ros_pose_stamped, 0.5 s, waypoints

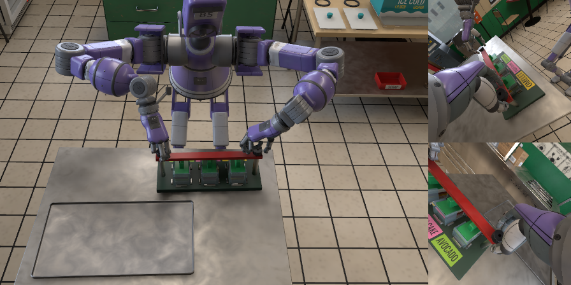R 499 -122 959, -1 -1 -100, 93 38 -1, 44, tips 15 17 125, 24 76 126, 6 76 126, -10 40 64. L 486 195 959, -1 0 -100, 5 100 0, 43, tips 15 -17 124, 24 -76 126, 6 -76 125, -10 -41 63. Base. Camera 1535 15 2019, -71 2 -70, 1 100 3
right_pose: {position: {x: 0.4991, y: -0.1221, z: 0.9592}, orientation: {x: 0.559, y: 0.829, z: -0.006, w: 0.001}}
right_gripper: {position: 0.0438}
right_thumb: {thumb_x: 0.0151, thumb_y: 0.0174, thumb_z: 0.1247}
right_index: {index_x: 0.0241, index_y: 0.0761, index_z: 0.1256}
right_middle: {middle_x: 0.0063, middle_y: 0.0764, middle_z: 0.1259}
right_ring: {ring_x: -0.0098, ring_y: 0.0401, ring_z: 0.0641}
left_pose: {position: {x: 0.4860, y: 0.1950, z: 0.9593}, orientation: {x: -0.024, y: -1.000, z: -0.002, w: 0.004}}
left_gripper: {position: 0.0435}
left_thumb: {thumb_x: 0.0153, thumb_y: -0.0174, thumb_z: 0.1245}
left_index: {index_x: 0.0236, index_y: -0.0761, index_z: 0.1256}
left_middle: {middle_x: 0.0063, middle_y: -0.0757, middle_z: 0.1250}
left_ring: {ring_x: -0.0098, ring_y: -0.0411, ring_z: 0.0628}
base: {forward: 0.0000, left: 0.0000, turn_left: 0.000}

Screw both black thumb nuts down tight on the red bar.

right_pose: {position: {x: 0.4997, y: -0.1220, z: 0.9596}, orientation: {x: 0.129, y: 0.992, z: -0.003, w: 0.000}}
right_gripper: {position: 0.0442}
right_thumb: {thumb_x: 0.0152, thumb_y: 0.0165, thumb_z: 0.1247}
right_index: {index_x: 0.0240, index_y: 0.0763, index_z: 0.1255}
right_middle: {middle_x: 0.0063, middle_y: 0.0765, middle_z: 0.1259}
right_ring: {ring_x: -0.0098, ring_y: 0.0399, ring_z: 0.0656}
left_pose: {position: {x: 0.4867, y: 0.1949, z: 0.9593}, orientation: {x: 0.425, y: -0.905, z: 0.000, w: 0.000}}
left_gripper: {position: 0.0434}
left_thumb: {thumb_x: 0.0151, thumb_y: -0.0178, thumb_z: 0.1245}
left_index: {index_x: 0.0235, index_y: -0.0762, index_z: 0.1255}
left_middle: {middle_x: 0.0062, middle_y: -0.0758, middle_z: 0.1249}
left_ring: {ring_x: -0.0098, ring_y: -0.0405, ring_z: 0.0659}
base: {forward: 0.0001, left: 0.0000, turn_left: 0.000}
